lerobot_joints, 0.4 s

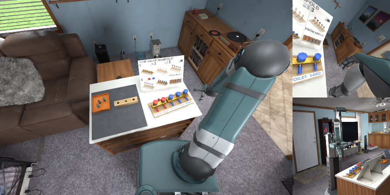R joints 30 33 124 -15 0, 505 -237 1035, 1 0 -100, 87 -50 1, 68, tips 15 5 124, 24 89 126, 6 89 125. Torso joints 802. Base. Head 0 56. Camera 10 173 1746, 56 0 -83, 0 -100 0
{"j1.pos": 29.7, "j2.pos": 33.0, "j3.pos": 124.0, "j4.pos": -14.5, "j5.pos": 0.2, "grip.pos": 71, "thumb_x.pos": 14.9, "thumb_y.pos": 5.2, "thumb_z.pos": 124.4, "index_x.pos": 24.2, "index_y.pos": 88.7, "index_z.pos": 125.6, "middle_x.pos": 6.3, "middle_y.pos": 88.7, "middle_z.pos": 125.4, "t1.pos": 802.0, "forward.pos": 0.0, "left.pos": 0.0, "turn_left.pos": 0.0, "pan.pos": 0.0, "tilt.pos": 56.1}

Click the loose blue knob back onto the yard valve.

{"j1.pos": 30.8, "j2.pos": 31.7, "j3.pos": 125.0, "j4.pos": -13.6, "j5.pos": 0.0, "grip.pos": 73, "thumb_x.pos": 15.0, "thumb_y.pos": 4.5, "thumb_z.pos": 124.3, "index_x.pos": 24.1, "index_y.pos": 89.3, "index_z.pos": 125.5, "middle_x.pos": 6.3, "middle_y.pos": 89.4, "middle_z.pos": 125.4, "t1.pos": 802.0, "forward.pos": 0.1, "left.pos": 0.0, "turn_left.pos": 0.0, "pan.pos": -0.2, "tilt.pos": 56.1}
